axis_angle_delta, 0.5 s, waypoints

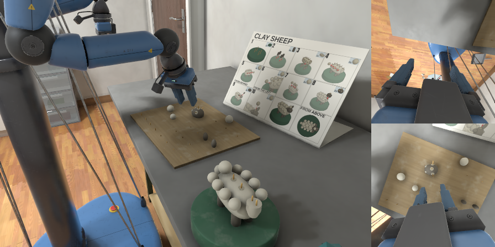R 374 -141 100, 35 23 -91, 61 -79 4, 37. L 177 216 201, -7 0 -100, 0 -100 0, 94. Base. Camera 59 -916 454, 32 82 -47, 92 -38 -4

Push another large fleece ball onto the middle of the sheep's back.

right position: -1.6 12.9 -3.8; rotation: 0.77 -0.54 -0.34 6.5
left position: 0.0 0.0 0.0
base: 0.0 0.0 0.0
